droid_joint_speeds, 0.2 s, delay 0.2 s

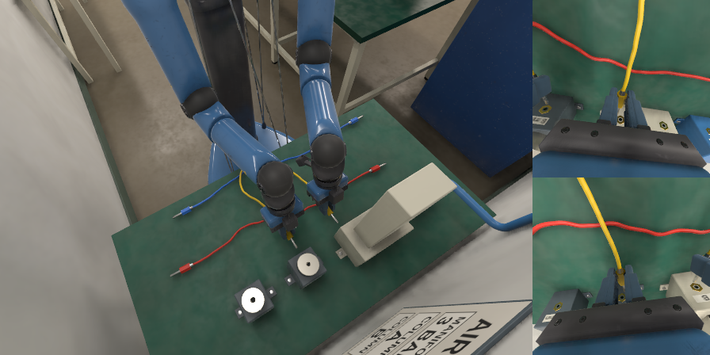R joints -8 11 92 -2 -88 7, 560 -158 51, 26 0 -97, -1 100 0, 17. L joints -30 21 78 -7 -86 30, 560 -24 52, 25 0 -97, -1 100 0, 17. Torso joints 675. Base. Camera 719 -290 767, -41 21 -89, 51 86 -3

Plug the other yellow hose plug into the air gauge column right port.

[0.03, 0.00, 0.00, 0.01, 0.00, -0.03, 1.00, 0.03, -0.01, 0.02, 0.00, 0.00, -0.03, 1.00, 0.000, 0.000, 0.000, 0.00]
